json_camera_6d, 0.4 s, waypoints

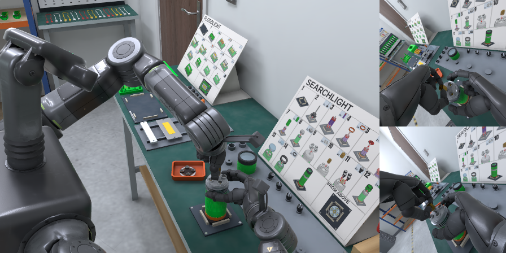R 74 150 929, -80 -6 59, 55 -44 71, 67, tips 15 6 124, 24 88 125, 6 88 125, -10 40 66, -21 39 59. L 67 119 916, 0 85 53, -16 52 -84, 4, tips 17 -34 106, 18 -60 108, 6 -45 63, -11 -43 56, -22 -42 51. Base. Camera 1533, 0 -85 -53
{"right": {"position": [0.074, 0.150, 0.929], "rotation": [-0.220, -0.896, -0.387, 0.553, -0.441, 0.707], "gripper": 0.067, "thumb": [0.015, 0.006, 0.124], "index": [0.024, 0.088, 0.125], "middle": [0.006, 0.088, 0.125], "ring": [-0.010, 0.040, 0.066], "little": [-0.021, 0.039, 0.059]}, "left": {"position": [0.067, 0.119, 0.916], "rotation": [0.988, 0.080, -0.135, -0.156, 0.522, -0.839], "gripper": 0.004, "thumb": [0.017, -0.034, 0.106], "index": [0.018, -0.060, 0.108], "middle": [0.006, -0.045, 0.063], "ring": [-0.011, -0.043, 0.056], "little": [-0.022, -0.042, 0.051]}, "base": [0.000, 0.000, 0.000]}

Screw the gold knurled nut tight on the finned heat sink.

{"right": {"position": [0.074, 0.150, 0.929], "rotation": [-0.221, -0.897, -0.382, 0.556, -0.438, 0.706], "gripper": 0.067, "thumb": [0.015, 0.006, 0.124], "index": [0.024, 0.088, 0.125], "middle": [0.006, 0.088, 0.125], "ring": [-0.010, 0.040, 0.066], "little": [-0.021, 0.039, 0.059]}, "left": {"position": [0.067, 0.124, 0.919], "rotation": [0.988, 0.079, -0.135, -0.156, 0.522, -0.839], "gripper": 0.000, "thumb": [0.018, -0.040, 0.103], "index": [0.019, -0.053, 0.104], "middle": [0.006, -0.045, 0.063], "ring": [-0.011, -0.043, 0.056], "little": [-0.021, -0.041, 0.051]}, "base": [0.000, 0.000, 0.000]}
